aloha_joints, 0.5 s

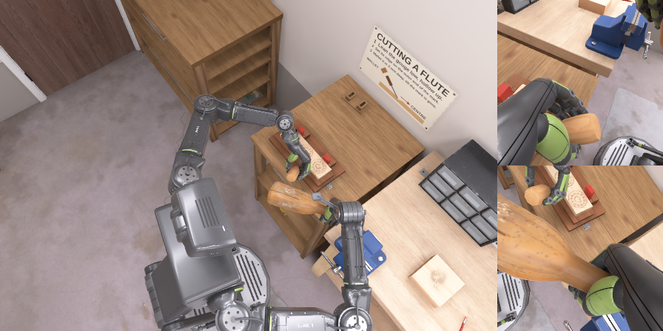R joints 88 26 -76 96 91 -86 31, 441 -28 1064, -39 -13 -91, 67 64 -38, 0, tips 15 47 121, 22 49 125, 5 43 122, -13 47 122, -27 47 108. L joints 69 61 -77 95 118 -60 3, 440 192 981, -50 -44 -75, -79 57 20, 28, tips -7 -23 121, 22 -64 124, 5 -68 125, -12 -72 122, -28 -71 109. Torso joints 462. Base. Camera 94 -264 2278, 14 39 -91, 93 -38 -2
[1.210, 1.072, -1.336, 1.665, 2.057, -1.053, 0.053, 0.30, -0.007, -0.023, 0.121, 0.022, -0.064, 0.124, 0.005, -0.068, 0.125, -0.012, -0.072, 0.122, -0.028, -0.071, 0.109, 1.541, 0.461, -1.335, 1.678, 1.580, -1.496, 0.537, 0.00, 0.015, 0.047, 0.121, 0.022, 0.049, 0.125, 0.005, 0.043, 0.122, -0.013, 0.047, 0.122, -0.027, 0.047, 0.108, 0.462, 0.000, 0.000, 0.000]

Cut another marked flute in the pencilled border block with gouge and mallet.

[1.209, 1.073, -1.334, 1.658, 2.062, -1.057, 0.047, 0.14, 0.006, -0.057, 0.111, 0.020, -0.052, 0.120, 0.005, -0.058, 0.121, -0.012, -0.066, 0.120, -0.027, -0.066, 0.109, 1.540, 0.482, -1.311, 1.686, 1.629, -1.514, 0.501, 0.00, 0.023, 0.084, 0.096, 0.017, 0.015, 0.103, 0.005, 0.036, 0.117, -0.013, 0.047, 0.122, -0.027, 0.047, 0.108, 0.462, 0.000, 0.000, 0.001]
